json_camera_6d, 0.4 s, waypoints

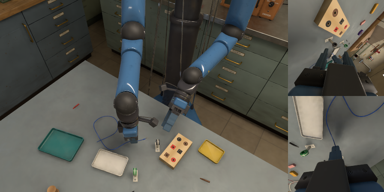R -40 174 848, 8 67 73, -2 -74 68, 0. L 89 121 851, -45 89 7, 1 8 -100, 50. Base. Camera 826, 0 -64 -77
{"right": {"position": [-0.040, 0.174, 0.848], "rotation": [-0.996, 0.072, 0.043, -0.024, -0.735, 0.677], "gripper": 0.000}, "left": {"position": [0.089, 0.121, 0.851], "rotation": [0.892, 0.450, 0.042, 0.006, 0.080, -0.997], "gripper": 0.050}, "base": [0.000, 0.000, 0.000]}

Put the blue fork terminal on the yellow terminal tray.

{"right": {"position": [-0.035, 0.178, 0.851], "rotation": [-0.996, 0.076, 0.052, -0.024, -0.764, 0.645], "gripper": 0.000}, "left": {"position": [0.088, 0.127, 0.860], "rotation": [0.890, 0.454, 0.046, 0.009, 0.082, -0.997], "gripper": 0.050}, "base": [0.000, 0.000, 0.000]}
